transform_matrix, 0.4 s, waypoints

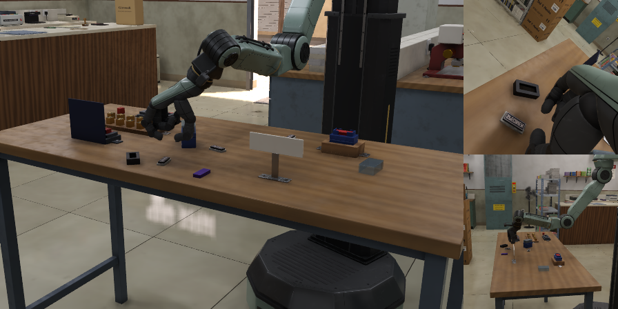R 729 60 48, 2 -2 -100, 54 -84 2, 16, tips 22 32 129, 23 81 131, 8 53 89, -13 48 79. Base. Camera 1446 1113 403, -63 -72 -29, -75 66 1
matrix: 0.843 0.538 0.017 0.729 0.538 -0.843 -0.018 0.060 0.005 0.024 -1.000 0.048; gripper: 0.016; thumb: 0.022 0.032 0.129; index: 0.023 0.081 0.131; middle: 0.008 0.053 0.089; ring: -0.013 0.048 0.079
base: 0.000 0.000 0.000

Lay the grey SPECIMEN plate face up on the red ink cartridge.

matrix: 0.853 0.522 0.014 0.752 0.523 -0.852 -0.019 0.070 0.001 0.024 -1.000 0.003; thumb: 0.022 0.031 0.129; middle: 0.008 0.053 0.090; ring: -0.013 0.048 0.080
base: 0.000 0.000 -0.001
